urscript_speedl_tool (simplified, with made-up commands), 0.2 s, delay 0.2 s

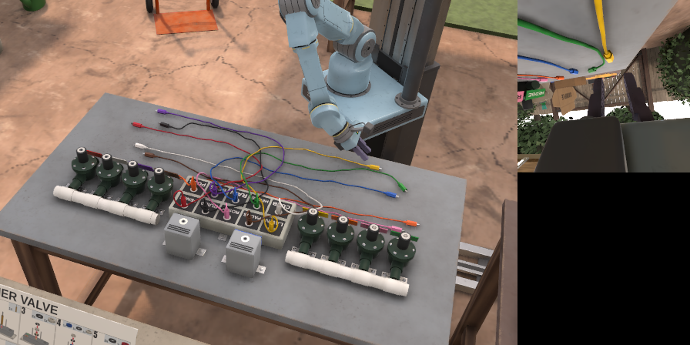R 364 1215 1344, 70 67 -25, 32 1 95, 27. Base. Camera 1268, 2 69 72, 100 -3 0

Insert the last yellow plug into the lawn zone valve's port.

speedl(in_tool([0.020, 0.006, 0.078, 0.00, 0.00, 0.00]), a=5)
rq_move(161)
set_base([0.000, 0.000, 0.00])
